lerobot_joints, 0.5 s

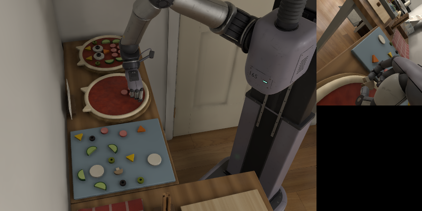R joints 129 23 -42 111 -109 61 14, 341 -343 51, 1 0 -100, 52 86 1, 7, tips 14 25 90, 15 52 91, 5 38 53, -9 36 47. Torso joints 825. Base. Camera 929 390 987, -48 -50 -72, -73 68 1
{"j1.pos": 129.4, "j2.pos": 22.6, "j3.pos": -42.4, "j4.pos": 110.7, "j5.pos": -108.9, "j6.pos": 61.1, "j7.pos": 14.4, "grip.pos": 9, "thumb_x.pos": 14.3, "thumb_y.pos": 25.1, "thumb_z.pos": 89.7, "index_x.pos": 15.3, "index_y.pos": 52.3, "index_z.pos": 91.3, "middle_x.pos": 5.2, "middle_y.pos": 37.7, "middle_z.pos": 53.0, "ring_x.pos": -8.9, "ring_y.pos": 35.9, "ring_z.pos": 46.6, "t1.pos": 825.4, "forward.pos": 0.0, "left.pos": 0.0, "turn_left.pos": 0.0}

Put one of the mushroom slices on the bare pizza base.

{"j1.pos": 120.3, "j2.pos": 30.4, "j3.pos": -47.6, "j4.pos": 94.6, "j5.pos": -130.2, "j6.pos": 73.4, "j7.pos": -1.6, "grip.pos": 0, "thumb_x.pos": 14.6, "thumb_y.pos": 29.0, "thumb_z.pos": 88.0, "index_x.pos": 16.1, "index_y.pos": 46.9, "index_z.pos": 89.0, "middle_x.pos": 5.2, "middle_y.pos": 37.7, "middle_z.pos": 52.9, "ring_x.pos": -9.1, "ring_y.pos": 36.1, "ring_z.pos": 46.3, "t1.pos": 825.4, "forward.pos": 0.1, "left.pos": 0.0, "turn_left.pos": 0.0}
